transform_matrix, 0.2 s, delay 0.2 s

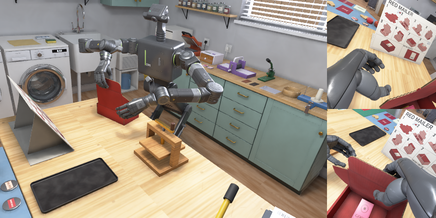R 504 -13 1001, -7 37 -93, 99 9 -4, 25, tips 15 27 124, 21 67 125, 4 67 125, -12 68 121, -28 69 109. L 565 139 935, -2 -87 -50, -100 -2 7, 43, tips 15 -18 124, 21 -76 126, 4 -76 126, -12 -77 122, -27 -79 109. Base. Camera 1421 885 1522, -77 -45 -46, -54 84 10
right matrix: -0.074 0.995 -0.069 0.504 0.925 0.095 0.367 -0.013 0.371 -0.037 -0.928 1.001; gripper: 0.025; thumb: 0.015 0.027 0.124; index: 0.021 0.067 0.125; middle: 0.004 0.067 0.125; ring: -0.012 0.068 0.121; little: -0.028 0.069 0.109
left matrix: 0.070 -0.997 -0.023 0.565 -0.500 -0.015 -0.866 0.139 0.863 0.072 -0.500 0.935; gripper: 0.043; thumb: 0.015 -0.018 0.124; index: 0.021 -0.076 0.126; middle: 0.004 -0.076 0.126; ring: -0.012 -0.077 0.122; little: -0.027 -0.079 0.109
base: 0.000 0.000 0.000

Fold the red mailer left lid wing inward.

right matrix: -0.059 0.992 -0.109 0.511 0.928 0.094 0.360 -0.012 0.367 -0.081 -0.927 1.000; gripper: 0.016; thumb: 0.015 0.032 0.124; index: 0.021 0.063 0.125; middle: 0.004 0.062 0.125; ring: -0.012 0.064 0.121; little: -0.028 0.064 0.109
left matrix: 0.069 -0.997 -0.022 0.565 -0.500 -0.015 -0.866 0.140 0.863 0.071 -0.500 0.935; index: 0.021 -0.077 0.125; little: -0.027 -0.078 0.109
